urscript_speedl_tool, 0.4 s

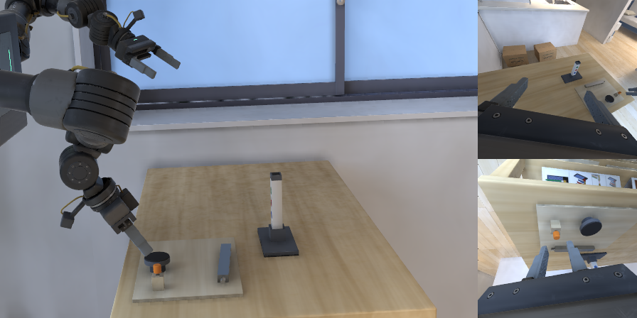R -208 510 1336, 50 84 20, -36 0 93, 36. L -206 225 1880, 79 51 -35, -45 8 -89, 110. Base. Camera 1367, -1 25 97, 100 3 0

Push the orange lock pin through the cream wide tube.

speedl(in_tool([0.003, -0.002, 0.027, 0.00, 0.00, 0.00]), a=5) # right
rq_move(171) # right
speedl(in_tool([0.000, 0.000, 0.000, 0.00, 0.00, 0.00]), a=5) # left
rq_move(0) # left
set_base([0.000, 0.000, 0.000])
